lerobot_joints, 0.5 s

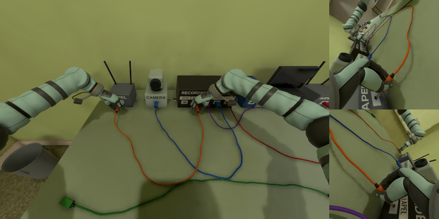R joints 80 58 -60 78 133 -76 -40, 603 -170 49, 14 0 -99, 2 100 0, 11, tips 13 27 104, 17 50 105, 4 50 105. L joints 77 63 -57 72 142 -85 -51, 605 247 52, 14 0 -99, 4 100 0, 10, tips 14 -27 105, 17 -49 105, 4 -49 105. Torso joints 179. Base. Head 0 32. Camera 194 0 448, 72 0 -70, 0 -100 0
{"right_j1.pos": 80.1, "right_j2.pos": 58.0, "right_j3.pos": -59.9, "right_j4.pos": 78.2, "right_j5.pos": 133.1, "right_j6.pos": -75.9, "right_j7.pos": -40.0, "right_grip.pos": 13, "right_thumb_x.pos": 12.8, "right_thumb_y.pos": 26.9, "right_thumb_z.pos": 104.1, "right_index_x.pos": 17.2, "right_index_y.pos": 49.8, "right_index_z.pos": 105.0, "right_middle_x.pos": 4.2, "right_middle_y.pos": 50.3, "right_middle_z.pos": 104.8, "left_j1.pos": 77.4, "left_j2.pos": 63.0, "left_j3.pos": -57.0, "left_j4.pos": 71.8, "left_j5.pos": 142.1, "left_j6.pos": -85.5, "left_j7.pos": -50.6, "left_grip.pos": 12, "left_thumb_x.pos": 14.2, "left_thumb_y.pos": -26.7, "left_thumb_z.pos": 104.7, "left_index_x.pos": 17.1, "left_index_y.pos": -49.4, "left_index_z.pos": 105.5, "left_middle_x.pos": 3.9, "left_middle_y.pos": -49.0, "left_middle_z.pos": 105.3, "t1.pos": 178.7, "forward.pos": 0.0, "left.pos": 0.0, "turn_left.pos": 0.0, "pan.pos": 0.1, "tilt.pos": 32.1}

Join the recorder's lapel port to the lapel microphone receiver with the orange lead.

{"right_j1.pos": 80.8, "right_j2.pos": 56.5, "right_j3.pos": -59.8, "right_j4.pos": 75.2, "right_j5.pos": 133.7, "right_j6.pos": -77.1, "right_j7.pos": -40.9, "right_grip.pos": 0, "right_thumb_x.pos": 14.9, "right_thumb_y.pos": 44.0, "right_thumb_z.pos": 97.8, "right_index_x.pos": 16.7, "right_index_y.pos": 38.1, "right_index_z.pos": 100.3, "right_middle_x.pos": 3.5, "right_middle_y.pos": 44.8, "right_middle_z.pos": 102.9, "left_j1.pos": 78.5, "left_j2.pos": 60.6, "left_j3.pos": -56.8, "left_j4.pos": 66.9, "left_j5.pos": 143.8, "left_j6.pos": -88.6, "left_j7.pos": -52.7, "left_grip.pos": 0, "left_thumb_x.pos": 15.2, "left_thumb_y.pos": -47.7, "left_thumb_z.pos": 96.7, "left_index_x.pos": 16.6, "left_index_y.pos": -35.0, "left_index_z.pos": 99.5, "left_middle_x.pos": 4.0, "left_middle_y.pos": -43.8, "left_middle_z.pos": 103.2, "t1.pos": 178.7, "forward.pos": 0.1, "left.pos": 0.0, "turn_left.pos": 0.0, "pan.pos": 0.1, "tilt.pos": 32.1}
